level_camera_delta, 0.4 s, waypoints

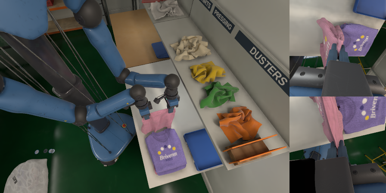R -12 762 318, 16 98 -13, 25 -17 -95, 7. L 129 762 358, 6 97 -22, 26 -23 -94, 8. Base. Camera 1002, -3 86 51, 100 3 0

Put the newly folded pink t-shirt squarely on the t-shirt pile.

R536527373509500507499 L536527373515500505496 B500500500
